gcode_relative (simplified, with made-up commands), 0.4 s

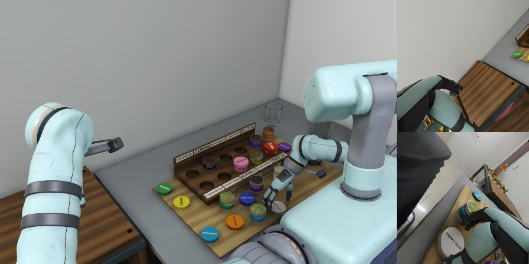R 334 -168 43, 0 0 -100, 18 98 0, 63, tips 13 2 104, 18 77 105, 3 77 105. L 373 418 384, 0 0 -100, -100 0 0, 81, tips 13 10 103, 18 -89 104, 3 -90 105. Base. Camera -175 517 810, 69 -50 -52, -60 -80 -2

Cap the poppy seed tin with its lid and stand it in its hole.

T1 G91 G1 X0.1 Y0.0 Z-8.3 A0.1 B0.0 C0.2 S56.5
T1 M100 (thumb) -0.2 5.1 -0.1
T1 M100 (index) 0.0 -4.8 0.0
T1 M100 (middle) -0.3 -5.3 0.0
T2 G91 G1 X0.4 Y0.0 Z-0.1
